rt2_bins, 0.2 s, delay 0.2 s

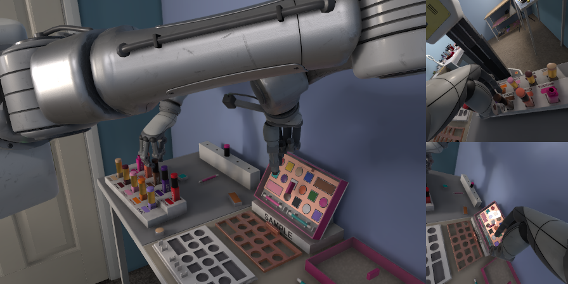R 524 -259 251, 0 0 -100, 92 39 -1, 14, tips 15 30 134, 16 72 136, 7 47 80, -11 43 71. L 518 180 118, 0 0 -100, 99 17 0, 25, tips 15 -30 134, 26 -72 136, 7 -71 135, -11 -44 71. Camera -79 -683 614, 64 66 -39, 71 -71 -3

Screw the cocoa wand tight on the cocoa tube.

0 128 128 128 128 128 128 222 128 128 128 128 128 128 128 128 128 128 128 128 128 128 128 127 127 129 203 128 126 128 128 132 128 128 131 128 128 128 128
